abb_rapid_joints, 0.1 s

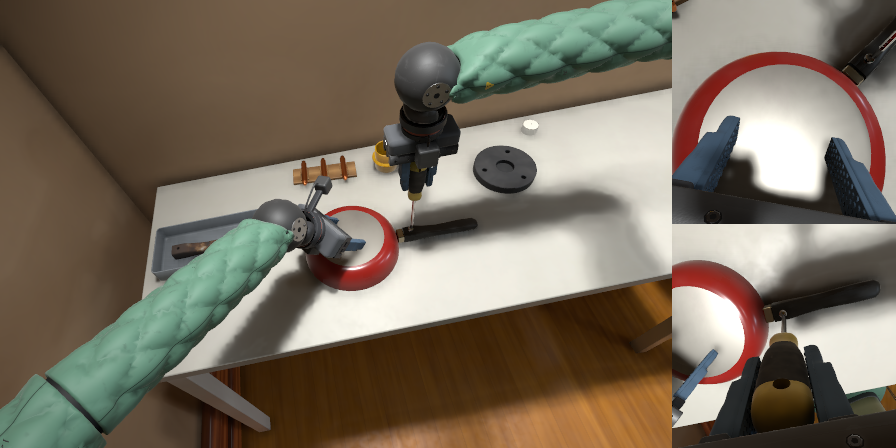R joints 91 29 -92 103 -90 88 -89, 747 -7 187, 0 0 -100, -29 -96 0, 33. L joints 85 49 -104 104 99 -37 -27, 789 125 62, 18 -60 -78, -96 -29 0, 69. Torso joints 728. Base. Camera 371 284 716, 56 -19 -81, -44 -89 -10
T_ROB_R: MoveAbsJ [90.6,29.4,-92.5,102.8,-90.3,87.7,-89.5], vmax, fine, tool0;
T_ROB_R: g_MoveTo 32.9;
T_ROB_L: MoveAbsJ [85.2,49.2,-104.2,104.3,99.2,-36.6,-26.9], vmax, fine, tool0;
T_ROB_L: g_MoveTo 69.3;
Set_torso [727.9];
Set_base [0.0,0.0,0.0];

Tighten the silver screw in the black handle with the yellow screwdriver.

T_ROB_R: MoveAbsJ [90.2,29.5,-92.4,103.0,-91.0,87.3,-60.9], vmax, fine, tool0;
T_ROB_R: g_MoveTo 0.0;
T_ROB_L: MoveAbsJ [85.2,49.0,-104.6,104.2,98.8,-36.8,-26.7], vmax, fine, tool0;
T_ROB_L: g_MoveTo 69.6;
Set_torso [726.6];
